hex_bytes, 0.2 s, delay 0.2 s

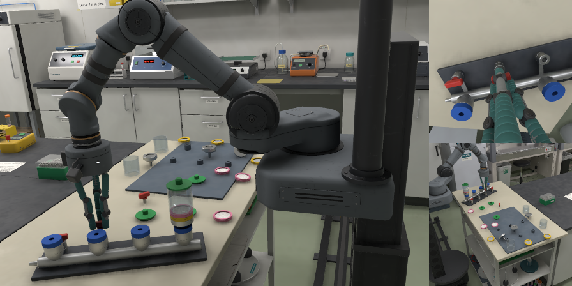R -309 481 903, 0 100 0, 80 1 60, 19. Base. Camera 564, -2 31 95, 100 6 0

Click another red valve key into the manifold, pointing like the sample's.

8057FC82D800800800EB3800800800
